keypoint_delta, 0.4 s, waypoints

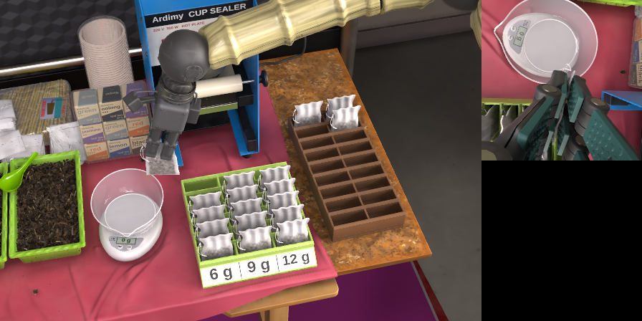R -172 1081 1003, -27 96 1, 2 -1 100, 4. Base. Camera 1274, -2 74 67, 100 2 0

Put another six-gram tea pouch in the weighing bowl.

R438518479498500507499499498 B500500500
